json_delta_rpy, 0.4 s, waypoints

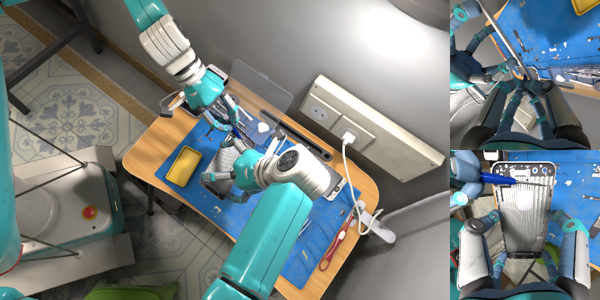R 571 -142 130, -39 41 -82, -12 -91 -40, 96, tips 0 -55 124, 53 0 124, 0 54 123, -56 0 124. L 602 -52 164, 43 -58 -69, -63 36 -69, 4, tips 0 8 123, 9 0 123, 0 -9 123, -10 0 123. Base. Camera 474 -329 785, 15 33 -93, 95 -30 5

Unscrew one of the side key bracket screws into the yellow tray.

{"right": {"position": {"x": 0.0, "y": 0.0, "z": 0.1}, "grip": 0.64, "thumb": {"thumb_x": 0.0, "thumb_y": 15.8, "thumb_z": -0.2}, "index": {"index_x": -27.0, "index_y": 0.0, "index_z": -3.0}, "middle": {"middle_x": 0.0, "middle_y": -29.0, "middle_z": -3.0}, "ring": {"ring_x": 28.9, "ring_y": 0.0, "ring_z": -2.0}}, "left": {"position": {"x": 0.2, "y": -1.5, "z": -1.7}, "grip": 0.00, "thumb": {"thumb_x": 0.0, "thumb_y": -8.2, "thumb_z": -3.8}, "index": {"index_x": -12.1, "index_y": 2.0, "index_z": -7.0}, "middle": {"middle_x": 0.0, "middle_y": 11.9, "middle_z": -6.9}, "ring": {"ring_x": 13.1, "ring_y": 2.0, "ring_z": -7.8}}}
